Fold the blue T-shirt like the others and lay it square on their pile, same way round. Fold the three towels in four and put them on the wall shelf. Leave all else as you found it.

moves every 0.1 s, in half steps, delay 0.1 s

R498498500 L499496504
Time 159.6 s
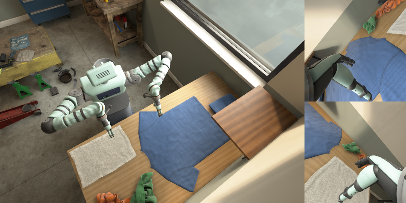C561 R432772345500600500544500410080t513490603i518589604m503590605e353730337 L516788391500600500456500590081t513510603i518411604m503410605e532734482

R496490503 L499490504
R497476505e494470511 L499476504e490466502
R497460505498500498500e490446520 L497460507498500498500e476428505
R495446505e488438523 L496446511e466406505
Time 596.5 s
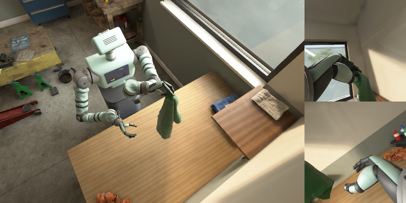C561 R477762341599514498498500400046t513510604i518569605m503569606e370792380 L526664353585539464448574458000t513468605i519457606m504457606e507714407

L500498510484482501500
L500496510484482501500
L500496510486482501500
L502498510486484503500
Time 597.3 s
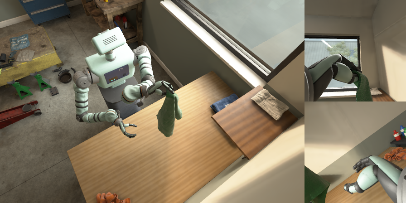C561 R477762341599514498498500400046t513510604i518569605m503569606e370792380 L526664356590536476457565437000t513468605i519457606m504457606e497711405

hold
hold
hold
hold
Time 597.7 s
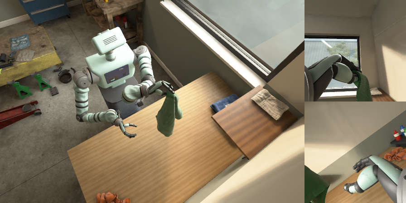C561 R477762341599514498498500400046t513510604i518569605m503569606e370791380 L526664356590536476457565437000t513468605i519457606m504457606e497711405

hold
hold
hold
hold
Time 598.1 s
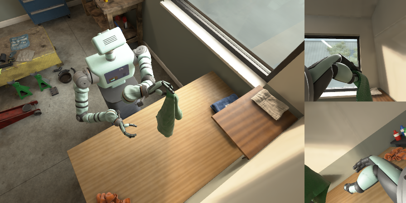C561 R477762341599514498498500400046t513510604i518569605m503569606e370791380 L526664356590536476457565437000t513468605i519457606m504457606e497711405

hold
hold
hold
L503496505498500500500
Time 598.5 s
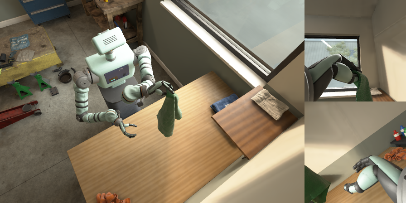C561 R477762341599514498498500400046t513510604i518569605m503569606e370791380 L526664356590536476457565437000t513468605i519457606m504457606e497711405

hold
L503498505
hold
hold
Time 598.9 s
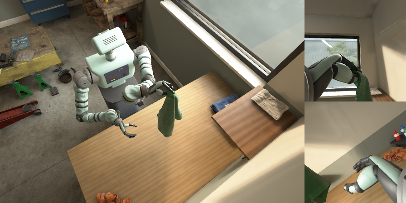C561 R477762341599514498498500400046t513510604i518569605m503569606e370791380 L527664356590536476457564437000t513468605i519457606m504457606e498711405

hold
hold
hold
hold
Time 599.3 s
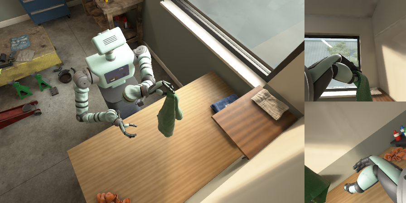C561 R477762341599514498498500400046t513510604i518569605m503569606e370791380 L527664356590536476457564437000t513468605i519457606m504457606e498711405

hold
hold
hold
hold
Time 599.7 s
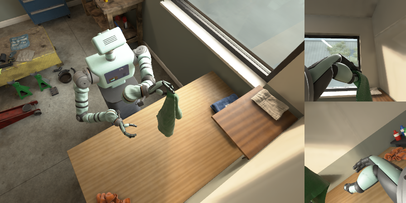C561 R477762341599514498498500400046t513510604i518569605m503569606e370791380 L527664356590536476457564437000t513468605i519457606m504457606e498711405

hold
hold
Re490482480
Re479464459
Re478456452
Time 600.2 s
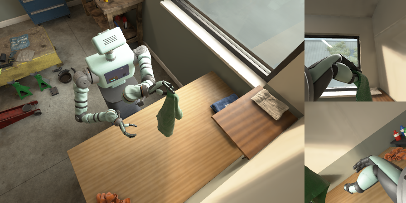C561 R477762341599514497497500400046t513510604i518569605m503569606e369790378 L527664356590536476457564437000t513468605i519457606m504457606e498711405

R504496511t500495500i500505500m500505500e490464461
R514492528500504500500t500494500i500506500m500506500e515490485
R521488541500508498500e537516509
R524488546500508498500e546530523
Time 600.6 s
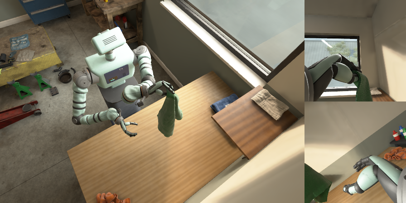C561 R479762345599513495495500400055t513506604i518573605m503573606e368784371 L527664356590536476457564437000t513468605i519457606m504457606e498711405

R524488546500508498500e548530527
R523488544500508498500e549528529
R523488544499508496500e549526531
R521490545499508496500e548524533
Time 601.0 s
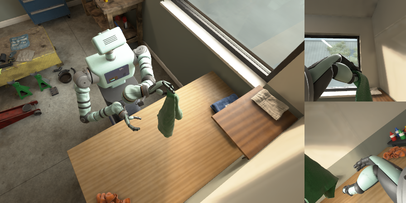C561 R483760353599512490490500401057t513504604i518575605m503574606e378791377 L527664356590536476457564436000t513468605i519457606m504457606e498711405

R521490545500508498500e548520535
R524490546500508498500e548516535
R525488544500510498500e552514536
R530488537499514496500e557510537
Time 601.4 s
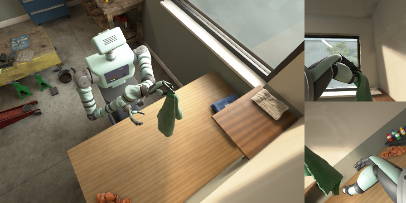C561 R489758363598509482482500402057t513504604i518575605m503574606e389795385 L527664356590536476457564436000t513468605i519457606m504457606e498711405

R537490531499516496500e561506538
R541490528499518496500e565500540
R542488524499518496500
R542488524499518496500e564490534
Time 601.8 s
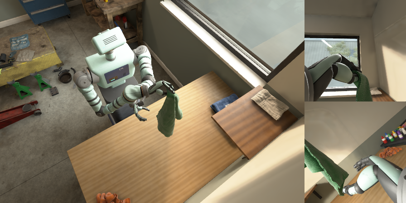C561 R497756369595506469469500405057t513504604i518575605m503574606e403797393 L527664356590536476457564437000t513468605i519457606m504457606e498711405

R540488526500520498500e564482522 L499496504
R540488526498520498500e561478520
R533490520497516496500e548482523
R517494511e523492514
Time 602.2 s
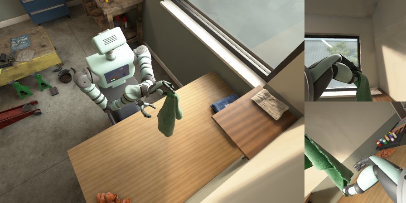C561 R506754373590504456456500410057t513504604i518575605m503574606e417794400 L527664356590536476457564436000t513468605i519457606m504457606e498711405

Re506498501
hold
hold
hold
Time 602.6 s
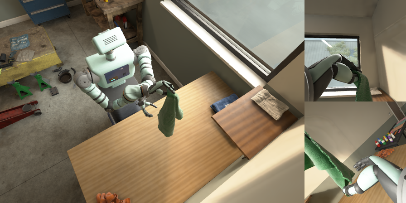C561 R508754374589503454454500411057t513504604i518575605m503574606e420793401 L527664356590536476457564437000t513468605i519457606m504457606e498711405

hold
hold
hold
hold
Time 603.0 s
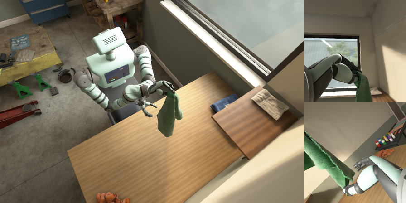C561 R508754374589503454454500411057t513504604i518575605m503574606e420793401 L527664356590536476457564436000t513468605i519457606m504457606e498711405

hold
hold
hold
hold
hold
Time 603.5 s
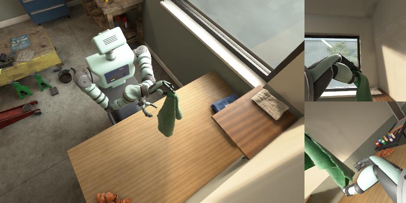C561 R507754374589503454454500411057t513504604i518575605m503574606e420793401 L527664356590536476457564437000t513468605i519457606m504457606e498711405

hold
hold
hold
R507498494
R516498487
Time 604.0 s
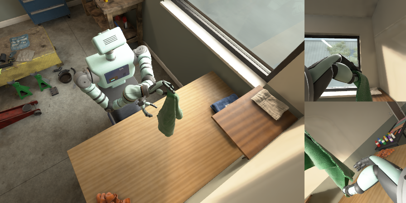C561 R508754373589503454454500411057t513504604i518575605m503574606e420793401 L527664356590536476457564436000t513468605i519457606m504457606e498711405

R519498482
R518498480
R517498482500498500500
R517498482
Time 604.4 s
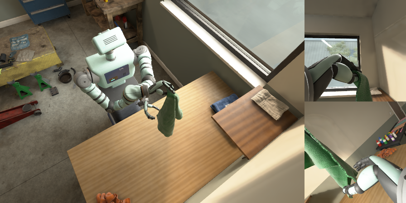C561 R512754369589503454454500411057t513504604i518575605m503574606e422791399 L527664356590536476457564437000t513468605i519457606m504457606e498711405

R517500482
R517498482
R517498482500498500500
R517498484
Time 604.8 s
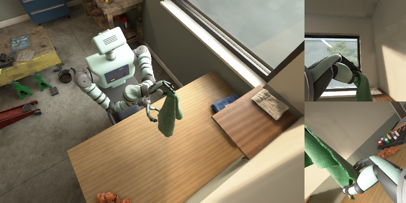C561 R516754364589503455455500411057t513504604i518575605m503574606e424789397 L527664356590536476457564436000t513468605i519457606m504457606e498711405

R510498490e506496501
hold
hold
hold
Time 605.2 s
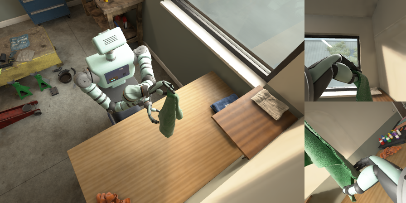C561 R518754362590503456456500410057t513504604i518575605m503574606e425788397 L527664356590536476457564437000t513468605i519457606m504457606e498711405

hold
hold
hold
Rt500506500i500494500m500495500
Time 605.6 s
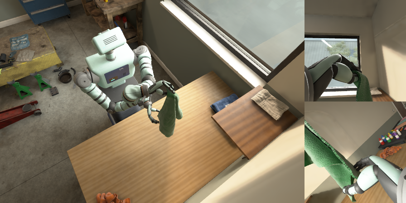C561 R518754362590503456456500410057t513504604i518575605m503574606e425788397 L527664356590536476457564437000t513468605i519457606m504457606e498711405

hold
Rt500506500m500495500
Rt500505500i500495500m500495500
Rt500505500i500495500m500494500
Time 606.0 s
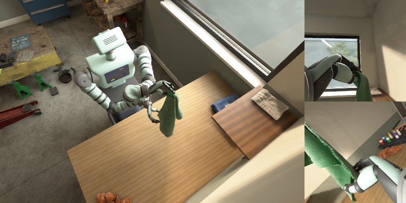C561 R518754362590503456456500410046t513510604i518569605m503569606e425788397 L527664356590536476457564436000t513468605i519457606m504457606e498711405

Ri500495500m500494499
Rt500504500i500495500m500494499
Rt500504500i500495500m500495500
Rt500504500i500495500m500495500
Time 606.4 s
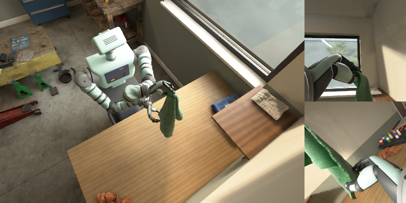C561 R518754362590503456456500410035t513515604i518563605m503562605e425788397 L527664356590536476457564437000t513468605i519457606m504457606e498711405

Rt500504500i500495500m500495500
Rt500504500i500495500m500495500
Rt500504500i500495500m500495500
Rt500504500i500495500m500495500
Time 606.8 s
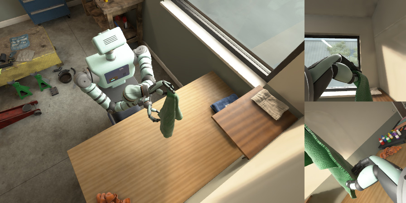C561 R518754362590503456456500410025t513519604i518557605m503556605e425788397 L527664356590536476457564436000t513468605i519457606m504457606e498711405

Rt500504500i500495500m500495500
Rt500504500i500495500m500495500
Rt500504500i500495500m500495500
Rt500505500i500495500m500495500
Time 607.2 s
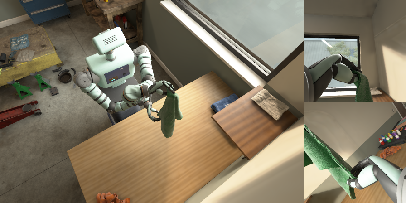C561 R518754362590503456456500410014t513523605i518551605m503550605e425788397 L527664356590536476457564436000t513468605i519457606m504457606e498711405

Rt500505500i500495500m500495500
Rt500505500i500494500m500495500
Rt499505500i500494500m500495500
Rt499505500i500494499m500495500
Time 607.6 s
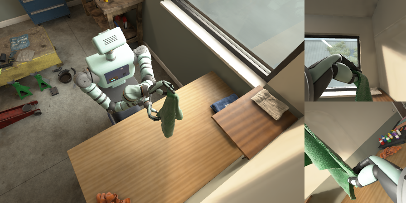C561 R518754362590503456456500410003t513529605i518545606m503545605e425788397 L527664356590536476457564436000t513468605i519457606m504457606e498711405

Rt500505500i500494498m500494500
Rt500507499
Rt500507498m501497498
Rt501516494i499490496m501494496
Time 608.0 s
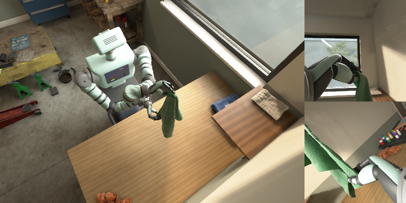C561 R518754362590503456456500410000t512529606i518542605m503541607e425788397 L527664356590536476457564436000t513468605i519457606m504457606e498711405

Rt502523491i498486494m501492495
Rt503524490i497485493m501491495
hold
hold
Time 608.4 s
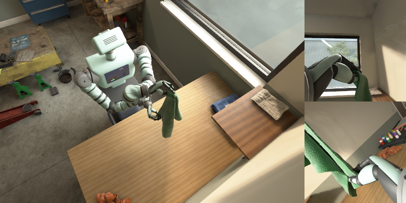C561 R518754362590503456456500410000t512531605i518541605m504542606e425788397 L527664356590536476457564437000t513468605i519457606m504457606e498711405

hold
hold
hold
hold
hold
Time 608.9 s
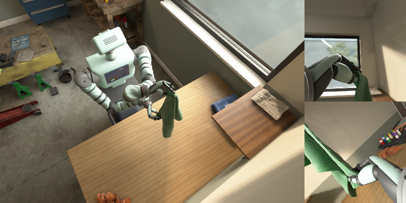C561 R518754362590503456456500410000t513531605i519541605m507542606e425788397 L527664356590536476457564437000t513468605i519457606m504457606e498711405

hold
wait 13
R482496493498496511500e485500477 L511512512509512504500
R466494483496492521500e469498451 L521526520518522507500
R463492479495490526500e466494444 L525532523520524506500
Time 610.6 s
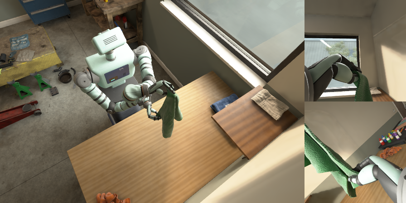C561 R517754362590506457457498410000t513531605i519541605m507542606e424788395 L528665357588538473454565440000t513468605i519457606m504457606e500714406

R463492479495490526500e468496454 L527532523520524508500
R461492479495490526500e468498464 L525530523520524508500
R461492481495490526500e468496466 L525530523520524508500
R461492481495492526500e469490459 L525530521520524508500
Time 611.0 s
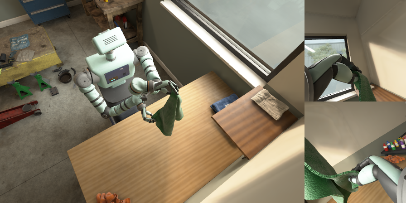C561 R509754357590523464466488407000t513531605i519541605m507542606e416787385 L534673361580547463441570461000t513468605i519457606m504457606e513725408

R463492481495492526500e469488459 L525530521520524508500
R463490479495490526500 L523532522520524508500
R463488479495490526500 L521534522518524509500
R461486479494490528500 L513538522520524508500
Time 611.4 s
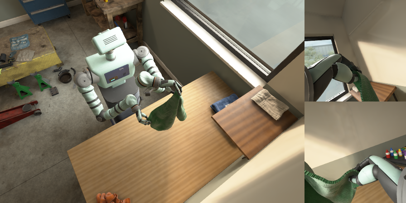C561 R500753352587539469476478405000t513531605i519541605m507542606e409785377 L539681365569558457431571485000t513468605i519457606m504457606e521733412

R461482479494490530500 L506542521520524508500
R461480479494490530500e483480467 L506544519520524508500e511540516
R461478479494488530500 L506546519520524510500e511538516
R461478479496488529500 L506544521520524510500e505538513
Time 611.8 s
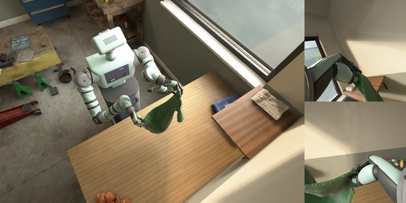C561 R492751348578556474489470405000t513531605i519540605m507542606e404782371 L541691369557568455427568509000t513468605i519458606m504457606e524742416

R461478479494490530500 L506544519520526508500
R461480479494490530500 L506544519520526508500
R461480481494488530500 L506544519520524508500
R464478483494488530500 L506544517520524508500
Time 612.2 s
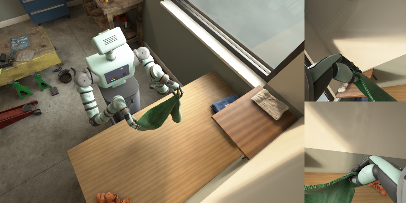C561 R483747343566572477505466406000t513531605i519540605m507542606e402778365 L543702373544578456427560534000t513468605i519458606m504457606e524751418

R466476483496490529500e499470474 L503546516520522508500
R470472484494490530500 L501546514518522509500
R470470486494488530500 L500544512518522507500
R471470488494488532500 L500544512518522507500e482524504
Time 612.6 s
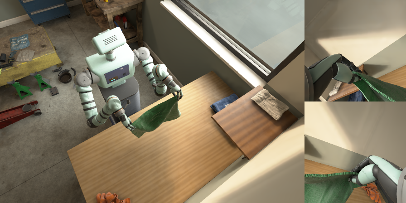C561 R475743339550584479521465409000t513531605i519540605m507542606e401772360 L544714376531587461432549554000t513468605i519458606m504457605e520758419

R473472487494490532500 L499544513518522507500e476522501
R473472487494490530500e492450469 L499542513518522507500e464518493
R471470488494488530500e473436459 L499544513520522506500e443510481
R470470486494488530500e465428458 L499544513520522506500e427500474
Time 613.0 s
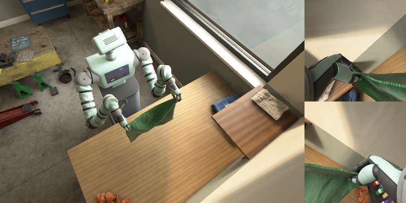C561 R468738336530593479537468413000t513531605i519540605m507542606e402763355 L544724379521593469441538571000t513468605i519458606m504458605e513763419

R471472488495490527500e462428465 L498540509518520507500e432492475
R480482494497494517500e476454481 L497524507511512504500e461494488
R494490501499498506500
hold
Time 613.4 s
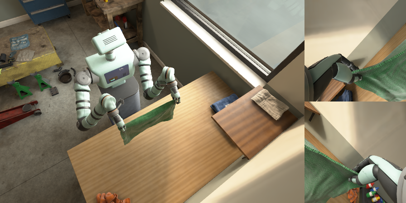C561 R462733332514596477549474417000t513531605i519540605m507542606e394749347 L543733380513597477451526583000t513468605i519458606m504458605e499763414

hold
hold
R498498502
hold
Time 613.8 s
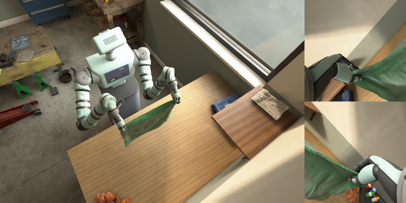C561 R462733333513597478549474417000t513531605i519540605m507542606e394748347 L543733380513597478451526583000t513469605i519458606m504458605e499763414

hold
hold
hold
R501496504
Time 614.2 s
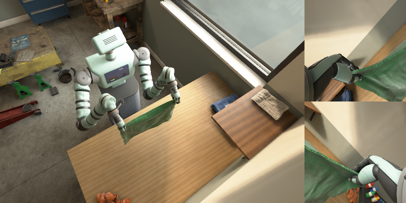C561 R462733332513597478549474417000t513531605i519540605m507542606e394748347 L543733380513597478451526583000t513469605i519458606m504458605e499763414

R501498506 L498498502
hold
hold
hold
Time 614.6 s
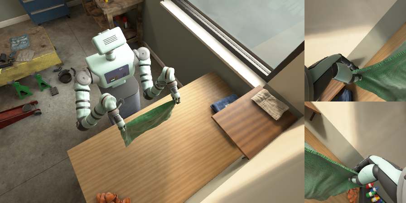C561 R463733333513597478549474417000t513531605i519540605m507542606e394748347 L543733380513597478451526583000t513469605i519458606m504458605e499763415

hold
hold
hold
hold
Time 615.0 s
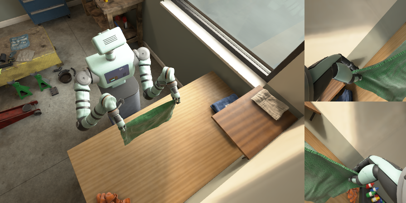C561 R463733333513597478549474417000t513531605i519540605m507542606e394748347 L543733380513597478451526583000t513469605i519458606m504458605e499763415

hold
hold
hold
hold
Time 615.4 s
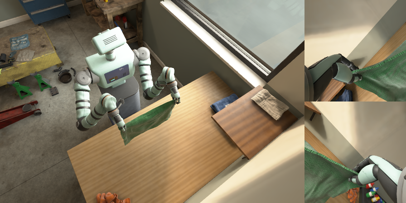C561 R463733333513597478549474417000t513531605i519540605m507542606e394748347 L543733380513597478451526583000t513469605i519458606m504458605e499763415

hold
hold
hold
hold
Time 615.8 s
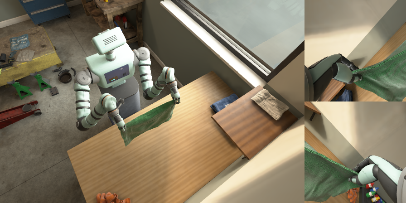C561 R463733333513597478549474417000t513531605i519540605m507542606e394748347 L543733380513597478451526583000t513469605i519458606m504458605e499763415

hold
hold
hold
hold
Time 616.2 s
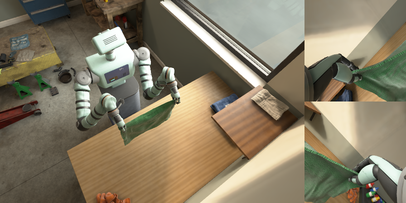C561 R463733333513597478549474417000t513531605i519540605m507542606e394748347 L543733380513597478451526583000t513469605i519458606m504458605e499763415

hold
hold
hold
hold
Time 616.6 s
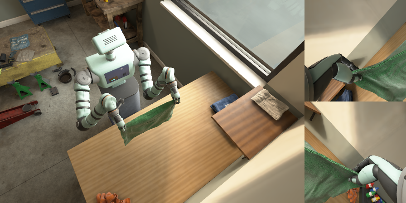C561 R463733333513597478549474417000t513531605i519540605m507542606e394748347 L543733380513597478451526583000t513469605i519458606m504458605e499763415

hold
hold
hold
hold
